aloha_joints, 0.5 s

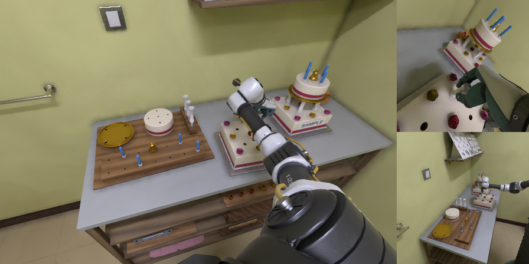R joints 24 48 62 4 -85 79, 384 -714 154, 0 -5 -100, -16 -99 5, 11, tips 16 31 124, 25 56 126, 7 58 125, -10 43 56, -22 42 51. Torso joints 451. Base. Head -41 44. Camera 53 -60 717, 54 -47 -70, -66 -76 0
[0.413, 0.832, 1.080, 0.065, -1.490, 1.379, 0.12, 0.016, 0.031, 0.124, 0.025, 0.056, 0.126, 0.007, 0.058, 0.125, -0.010, 0.043, 0.056, -0.022, 0.042, 0.051, 0.451, 0.000, 0.000, 0.000, -0.715, 0.766]

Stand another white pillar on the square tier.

[0.412, 0.831, 1.081, 0.064, -1.490, 1.380, 0.39, 0.015, 0.020, 0.124, 0.024, 0.072, 0.126, 0.007, 0.073, 0.125, -0.010, 0.042, 0.060, -0.021, 0.040, 0.058, 0.451, 0.000, 0.000, -0.001, -0.714, 0.766]
